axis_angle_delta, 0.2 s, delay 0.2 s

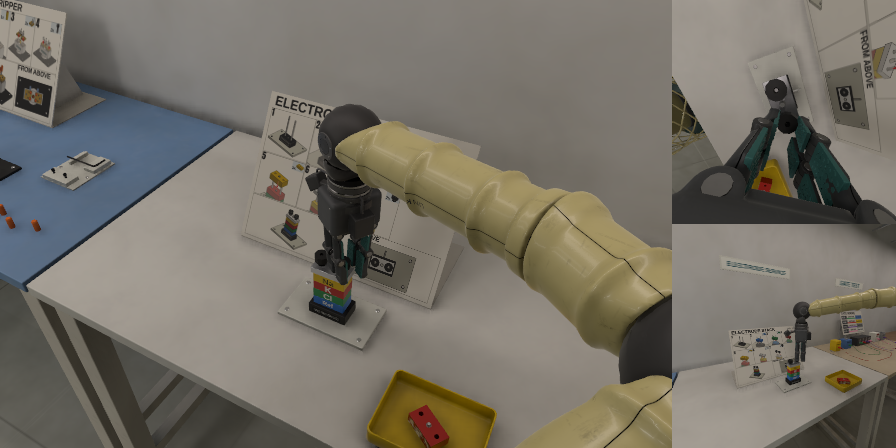R 732 -33 145, 0 0 -100, 86 -51 0, 22. Base. Camera 200 -351 744, 65 41 -64, 54 -84 1

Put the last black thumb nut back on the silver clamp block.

position: -0.2 0.3 -0.2; rotation: 0.00 0.00 -1.00 19.8; gripper: 0.0
base: 0.0 0.0 0.0
